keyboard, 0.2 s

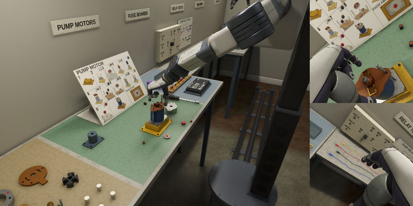R 592 114 1600, 0 100 0, -86 0 51, 96, tips 15 -12 123, 21 106 124, 4 106 125, -13 107 122, -28 104 102. L 14 466 878, -1 100 2, 87 2 -49, 46, tips 15 -5 125, 15 -88 125, 6 -43 74, -10 -41 63, -22 -40 57. Camera 608, 0 48 88, 100 0 0

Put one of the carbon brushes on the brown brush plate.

L> d1 r23 x1 ring 0 0 2 little 1 0 1
